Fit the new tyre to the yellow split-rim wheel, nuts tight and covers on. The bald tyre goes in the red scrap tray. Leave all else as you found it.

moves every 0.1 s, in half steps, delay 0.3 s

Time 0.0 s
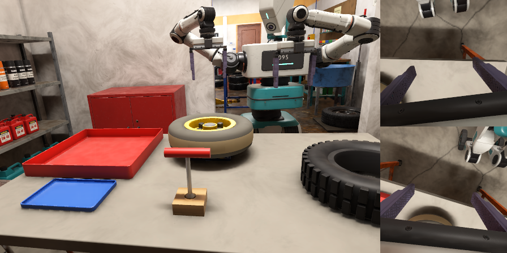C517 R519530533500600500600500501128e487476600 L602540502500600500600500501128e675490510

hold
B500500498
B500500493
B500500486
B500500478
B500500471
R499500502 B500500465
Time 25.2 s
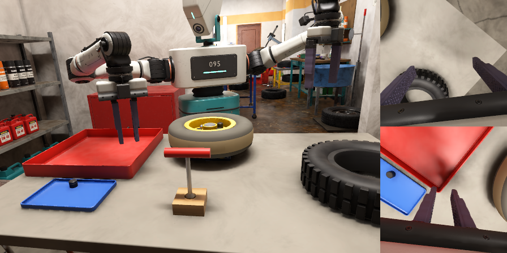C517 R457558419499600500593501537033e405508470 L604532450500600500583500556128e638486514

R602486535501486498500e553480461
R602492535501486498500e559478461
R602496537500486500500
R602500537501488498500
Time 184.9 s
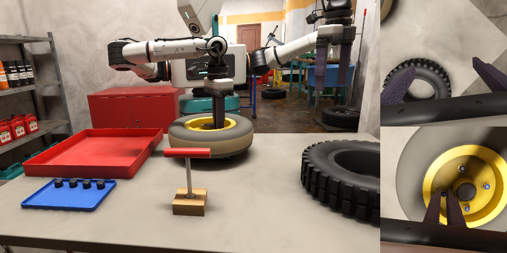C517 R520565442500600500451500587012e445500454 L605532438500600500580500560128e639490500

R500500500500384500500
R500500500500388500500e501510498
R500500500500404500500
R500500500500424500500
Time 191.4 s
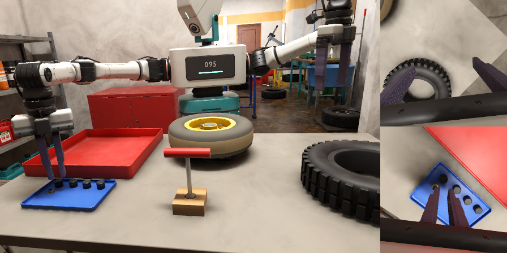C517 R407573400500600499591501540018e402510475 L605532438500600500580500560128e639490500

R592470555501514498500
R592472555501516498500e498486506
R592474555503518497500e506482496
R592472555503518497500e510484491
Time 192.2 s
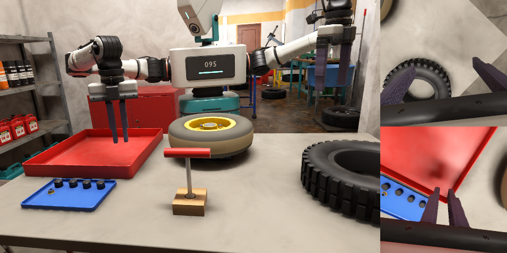C517 R449560426499600499599501517018e398504480 L605532438500600500580499560128e639490500

R594480556503516497500e536476469
R596486556503514497500e543472468
R596492556501514498500e551474465
R595498558501514498500e556478463
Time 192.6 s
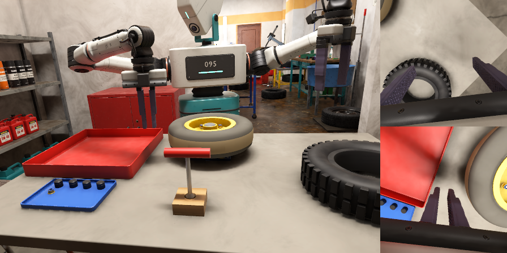C517 R469554439499600499600501504018e405498475 L605532438500600500580500560128e639489500

R595500558503512499500e563476463
R594502556501510498500e571476464
R587518551501508498500e569484468
R573534543501506498500
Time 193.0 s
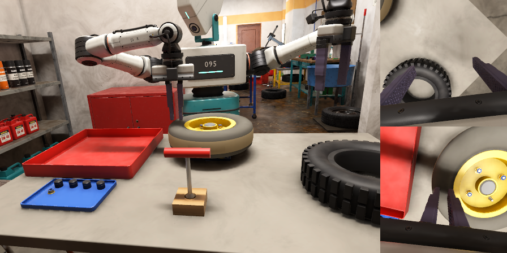C517 R490553452499600500600501493018e418492467 L605532438501600500580499560128e639489500

R543544526
R517546511
R504536502
R500522500501500498500
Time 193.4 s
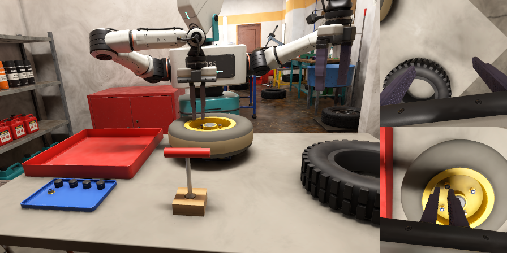C517 R505558461499600499599501489018e429490462 L605532438500600500580500560128e639490500

R500510500
hold
hold
R501500498500500500490
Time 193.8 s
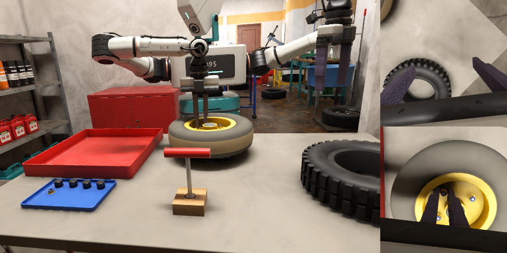C517 R506565462500600500599500489018e431493460 L605532438500600500580500560128e639490500

hold
hold
hold
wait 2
R500500500500500500496
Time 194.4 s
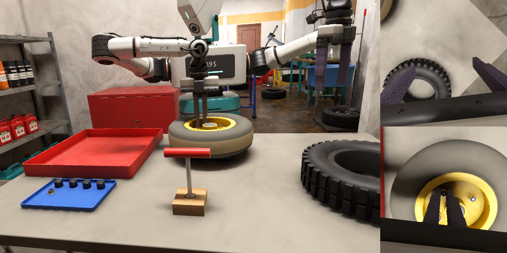C517 R506565461500600500599500489012e431493460 L605532438500600500580500560128e639490500

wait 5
R500500500500470500500
R501500498500438500500
R501500498500414500500e500512496
R500500500500400500500
R500500500500394500500
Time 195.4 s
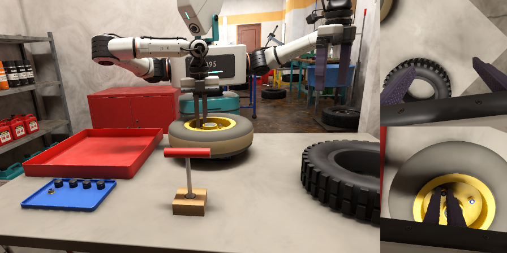C517 R506565461500600500600500505012e431494459 L605532438500600500580500560128e639490500

R500500500500392500500
R500500500500392500500e502514496
R500500500500394500500
R500500500500394500500
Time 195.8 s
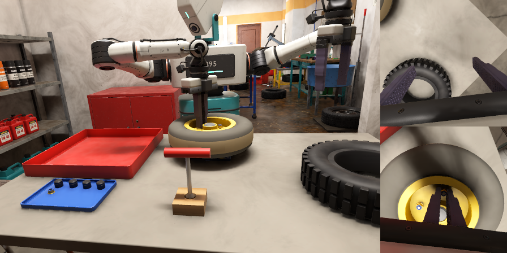C517 R506565461500600500568500573012e431498458 L605532438500600500580500560128e639489500

R500500500500392500500
R500500500500392500500e501510498
R500500500500392500500
R501500498500392500500
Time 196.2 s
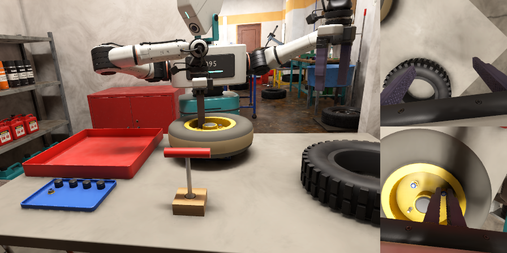C517 R506565462500600500493500600012e431502457 L605532438500600500580500560128e639489500

R499500497500392500500
R499500497498392499500
R499500497498392499500e503510499
R501500498500392500500
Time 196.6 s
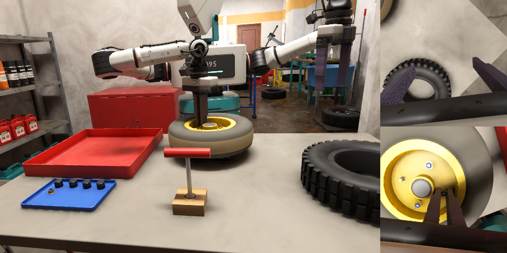C517 R506565462500600501415500553012e432506456 L605532438500600500580500560128e639490500

R501500498500394500500
R501500498498394499500e501512498
R501500498498392499500
R501500498500392500500
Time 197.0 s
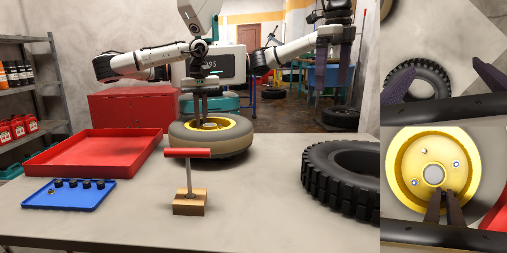C517 R506565462500600501404500473012e432510456 L605532438500600500580500560128e639490500

R501500498500394500500e498506499
R501500498501408498500
R501500498500428500500
R501498498500460500500
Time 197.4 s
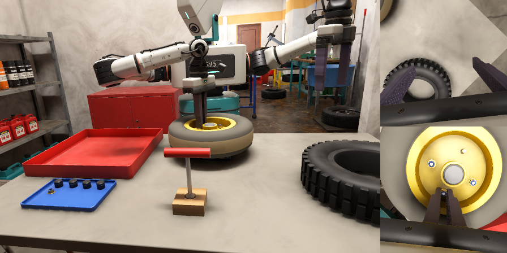C517 R506565462500600500454500411012e433512455 L605532438500600500580500560128e639490500

R500494500
R500494500500498500500
hold
R500500500
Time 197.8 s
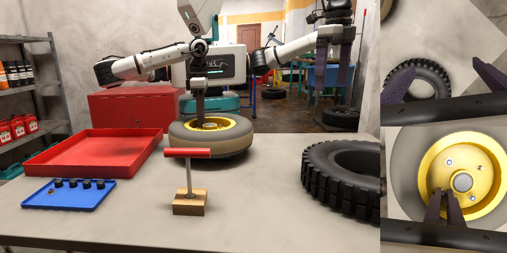C517 R506564462500600500487500401012e433513455 L605532438500600500580500560128e639490500

hold
R500498500
R500486500
R497470497500504500500
R482450486500518500500
R461440473500532500500e459448522
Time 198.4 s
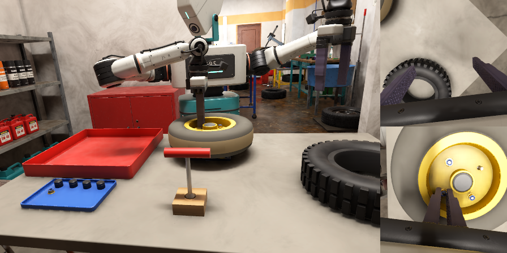C517 R506564462500600500487500401012e433512455 L605532438500600500580500560128e639490500

R434460456500544500500e432458535
R414486441500550500500e423490540
R405498435500556500500e427504541
R407500436499562502500
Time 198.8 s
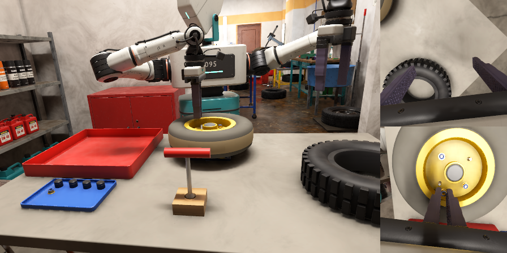C517 R500552457500600500470500405012e425504460 L605532438500600500580500560128e639489500

R409504437499566502500
R409510437499568502500
R411516438499570502500
R413522438499572502500
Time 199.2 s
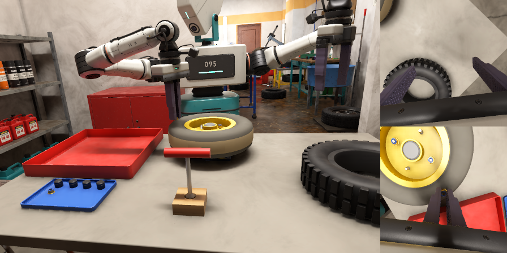C517 R479552443501600501431501428012e410506468 L605532438500600500580500560128e639489500

R413528438499572502500
R413532438497572501500e478508521
R415534439497570501500
R415532439497568501500
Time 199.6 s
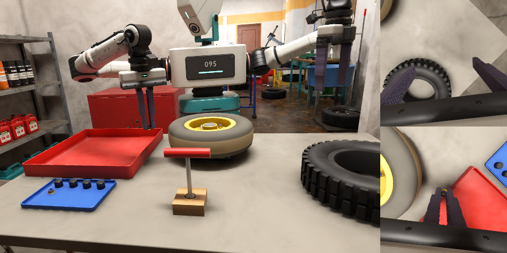C517 R459556429501600501403501475012e403509474 L605532438500600500580500560128e639489500

R413534438499564502500
R413534438499562502500
R414534437497556501500
R414536437497550501500
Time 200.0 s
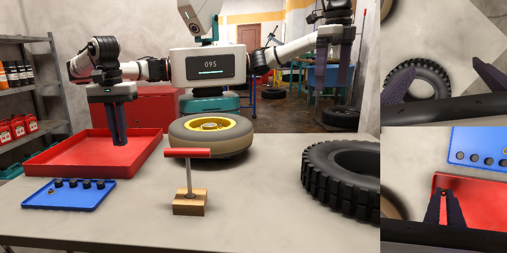C517 R440563415501600501404501528012e400512477 L605532438500600500580500560128e639490500

R416542440498542504500e524506473
R426546444498534504500e531508472
R451550461497518501500
R478552480497504501500
